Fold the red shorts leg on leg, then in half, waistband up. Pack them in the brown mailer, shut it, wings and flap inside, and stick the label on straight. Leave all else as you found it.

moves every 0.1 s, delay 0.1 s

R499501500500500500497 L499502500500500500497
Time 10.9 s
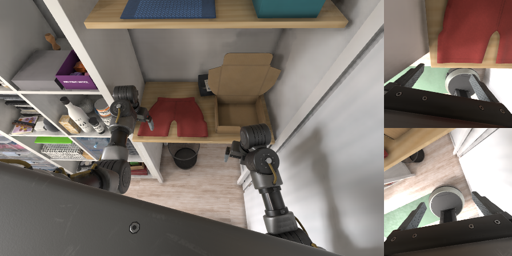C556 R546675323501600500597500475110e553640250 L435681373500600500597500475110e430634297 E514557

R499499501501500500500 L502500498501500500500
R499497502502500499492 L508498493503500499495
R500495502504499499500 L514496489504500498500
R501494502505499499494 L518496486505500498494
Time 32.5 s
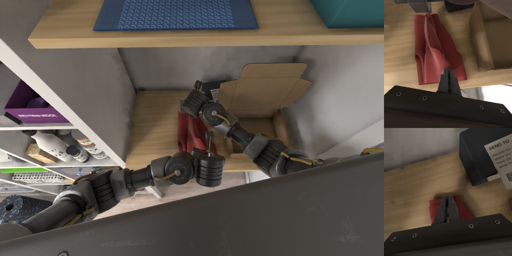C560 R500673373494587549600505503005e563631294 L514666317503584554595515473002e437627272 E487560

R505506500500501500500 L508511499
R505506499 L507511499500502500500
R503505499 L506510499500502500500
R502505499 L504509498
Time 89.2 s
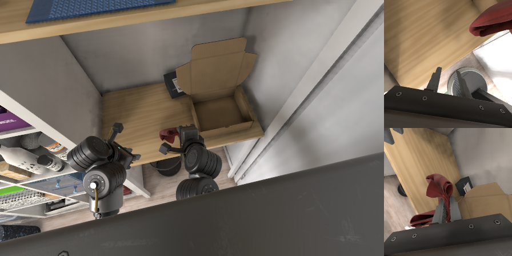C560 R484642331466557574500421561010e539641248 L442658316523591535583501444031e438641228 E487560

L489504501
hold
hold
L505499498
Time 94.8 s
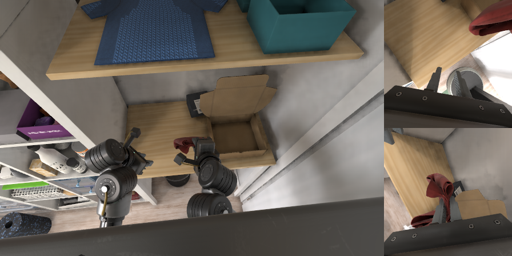C558 R502643328476558578506421561010e552642235 L458660317528591531575500434031e445642228 E494557

hold
hold
hold
hold
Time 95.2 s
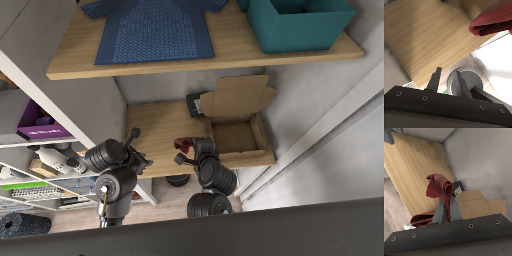C558 R502643328476558578506421561010e551642235 L458660318528591531575500434031e444642228 E494557

hold
hold
hold
R489499502500500499500e485499511
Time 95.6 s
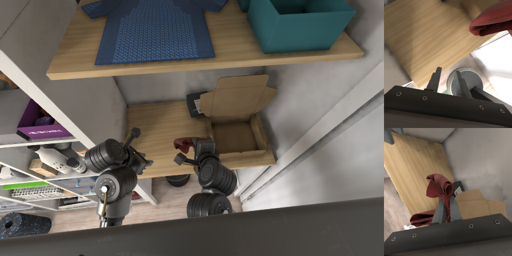C558 R502643328476558578506421561010e551642235 L458660318528591531575500434031e444642228 E494557

R480498506501500498500e480498519
R484498510501500499500e488499525
R494497512501500500500e496500522
R501496514e500500521
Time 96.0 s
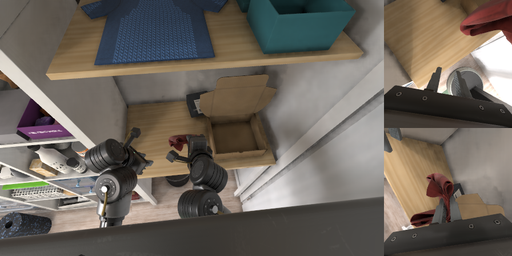C558 R497643332477558578505420560010e546641239 L458660318528591532575500434031e445642228 E494557

R504496514e502501523
R505497515501500500500e502500521
R504498515e504501521
R504498516
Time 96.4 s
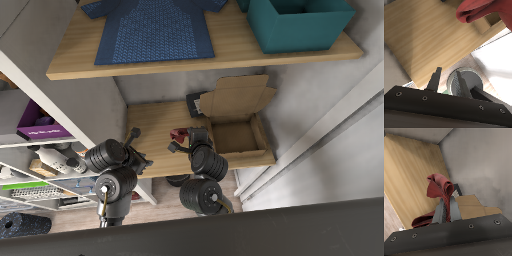C558 R498642338476557579505420560010e546641242 L458660317528591531575500434031e444642228 E494557

R507499516
R509500516499500499500
R510501515
R512502514499499498500
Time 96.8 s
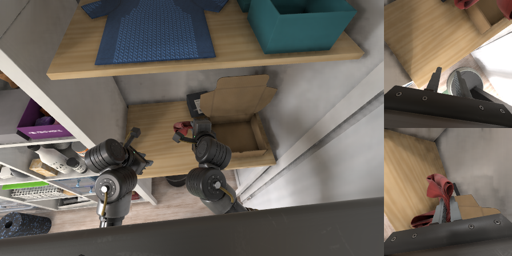C558 R501642346477558578505420560010e549641249 L458660317528591531575500434031e445642228 E494557

R513503513498499498500
R514503513498500498500
R513504511498500498500
R508502505
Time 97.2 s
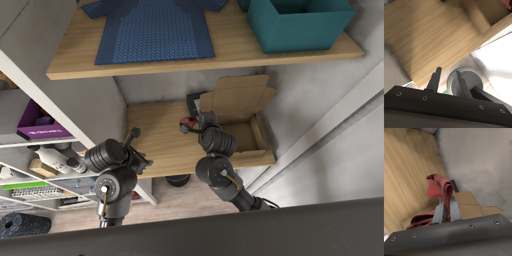C558 R507644353478560577502422562010e556641256 L458660318528591532575500434031e444642228 E494557

R502499500
hold
hold
hold
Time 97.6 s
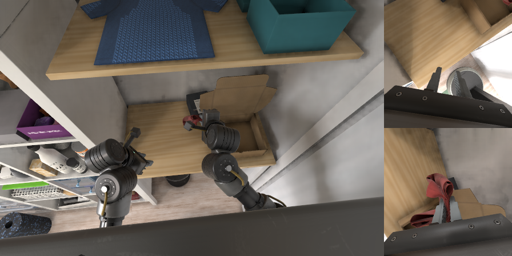C558 R509645355478561576501422563010e559641257 L458660318528591531575500434031e444642228 E494557

R507502503498501499500
R516506508497501497500
R521508510496500497500
R522509508496500497500
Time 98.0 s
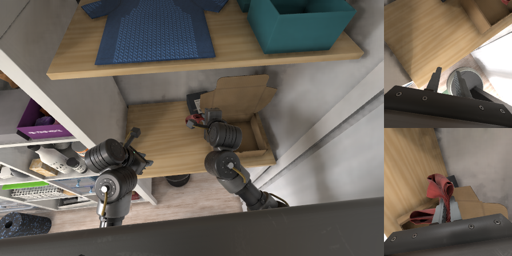C558 R513646357480563575500424565010e561641258 L458660318528591532575500434031e445642228 E494557

R524509507496501496500
R525509506496501496500
R526510506496501496500
R526511505496502496500
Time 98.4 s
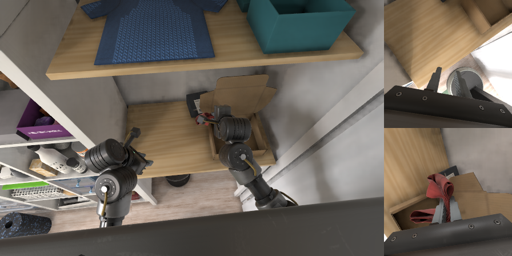C558 R524651362484569571497428569010e565641258 L458660318528591532575500434031e444642228 E494557

R527511503496502496500
R528510502495502495500
R527509501495502496500
R527507502496502496500
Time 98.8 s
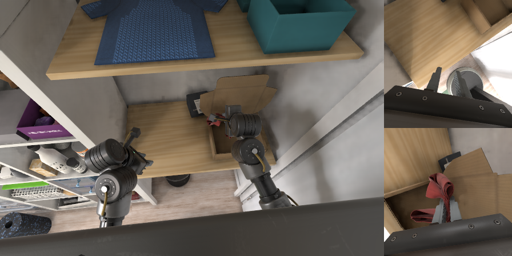C558 R536656364490574566495433574010e566641256 L458660318528591531575500434031e444642228 E494557

R525507500496502496500
R523506500497502496500
R522505500497501497500
R519505499497501498500
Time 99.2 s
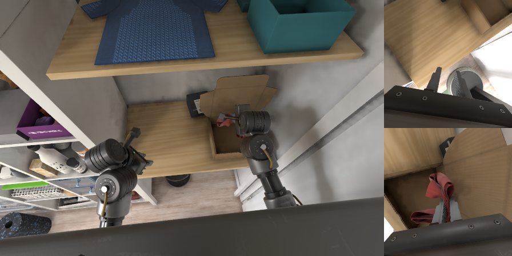C558 R547659365495578562493438578010e568641257 L458660318528591531575500434031e444642228 E494557

R510503498498501498500
hold
hold
hold
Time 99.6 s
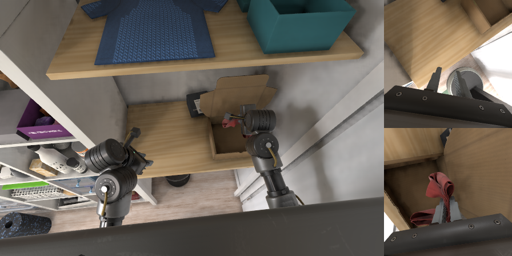C558 R552660365498580560493440580010e569641257 L458660318528591531575500434031e444642228 E494557

hold
hold
hold
R499499499
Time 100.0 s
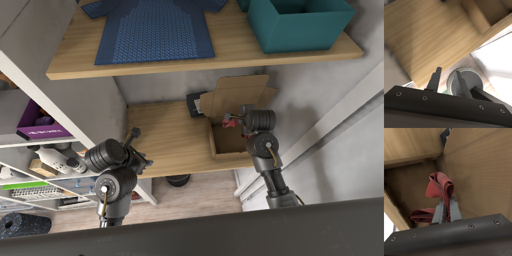C558 R552660365498580560493440580010e568641257 L458660318528591531575500434031e444642228 E494557

hold
R500499499500500500500
R500500498
hold
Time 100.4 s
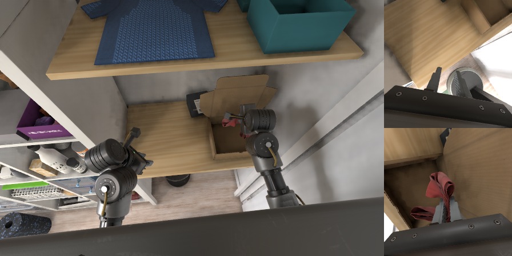C558 R552660365498580560493440580010e568641257 L458660318528591531575500434031e444642228 E494557

R499500498
hold
hold
hold
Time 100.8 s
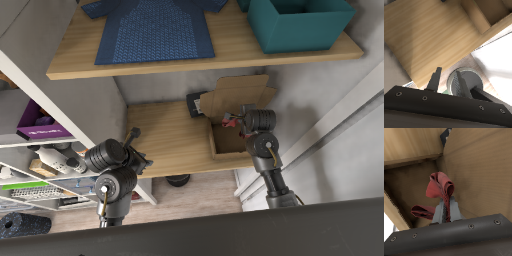C558 R552660365498580560493440580010e568641257 L458660318528591531575500434031e444642228 E494557

hold
hold
hold
hold
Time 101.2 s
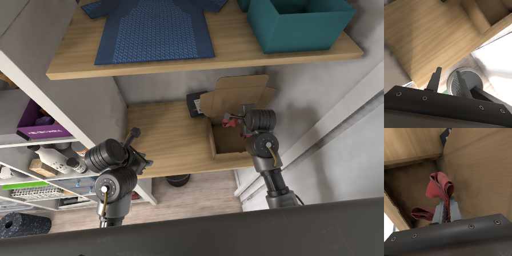C558 R552660365498580560493440580010e568641257 L458660318528591531575500434031e444642228 E494557

hold
hold
hold
hold
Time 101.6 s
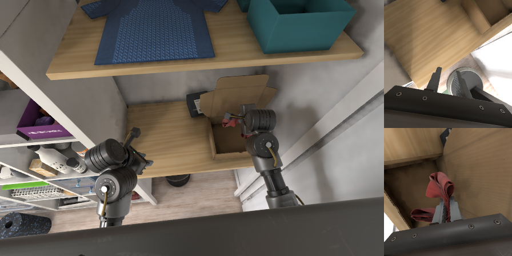C558 R552660365498580560493440580010e568641257 L458660318528591531575500434031e444642228 E494557

hold
hold
hold
hold
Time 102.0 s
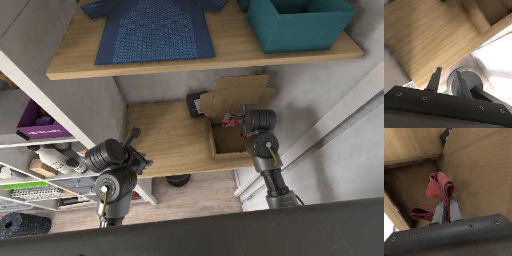C558 R552660365498580560493440580010e568641257 L458660318528591531575500434031e444642228 E494557

hold
hold
hold
hold
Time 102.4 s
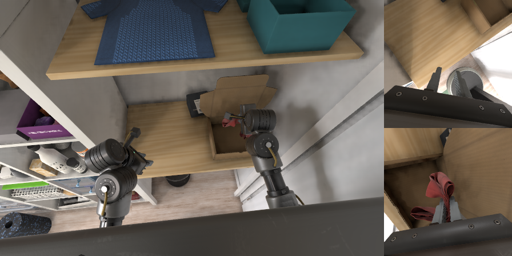C558 R552660365498580560493440580010e568641257 L458660318528591531575500434031e444642228 E494557

hold
hold
hold
hold
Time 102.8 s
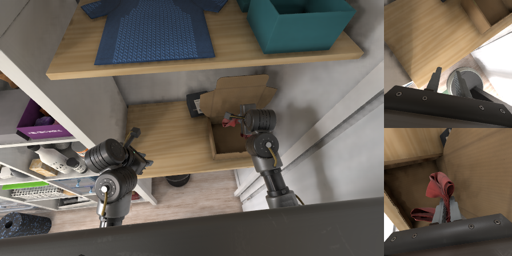C558 R552660365498580560493440580010e568641257 L458660318528591531575500434031e444642228 E494557

hold
R501503503
R503507508e482497514
R504509510e481497516
